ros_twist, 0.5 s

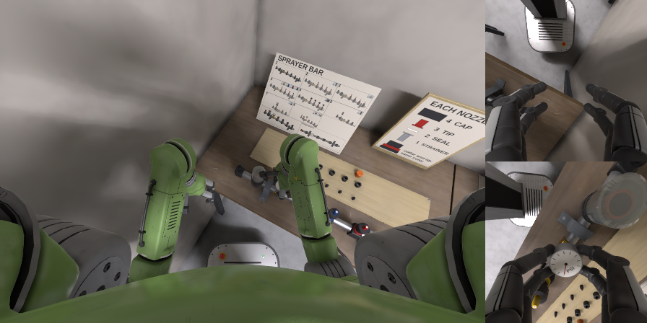R 346 -141 113, 0 0 -100, 99 11 0, 31, tips 19 -24 146, 18 24 146, -18 25 146, -18 -25 146. L 297 150 167, 0 1 -100, -1 100 1, 60, tips 18 38 147, 18 -38 147, -18 -38 147, -18 38 147. Base. Head 0 63. Camera 94 0 809, 45 0 -89, 0 -100 0

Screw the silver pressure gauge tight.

right_twist: {linear: {x: 0.000, y: 0.003, z: 0.000}, angular: {x: 0.00, y: 0.01, z: -0.63}}
right_gripper: {position: 0.006}
right_thumb: {thumb_x: -0.001, thumb_y: -0.009, thumb_z: 0.004}
right_index: {index_x: 0.002, index_y: 0.009, index_z: 0.006}
right_middle: {middle_x: 0.002, middle_y: 0.006, middle_z: 0.002}
right_ring: {ring_x: 0.002, ring_y: -0.004, ring_z: 0.002}
left_twist: {linear: {x: 0.001, y: 0.003, z: -0.001}, angular: {x: 0.00, y: 0.00, z: 0.00}}
left_gripper: {position: 0.059}
left_thumb: {thumb_x: 0.000, thumb_y: 0.000, thumb_z: 0.000}
left_index: {index_x: 0.000, index_y: 0.000, index_z: 0.000}
left_middle: {middle_x: 0.000, middle_y: 0.000, middle_z: 0.000}
left_ring: {ring_x: 0.000, ring_y: 0.000, ring_z: 0.000}
cmd_vel: {linear: {x: 0.000, y: 0.001}, angular: {z: 0.001}}
head: {pan: 0.00, tilt: 0.00}
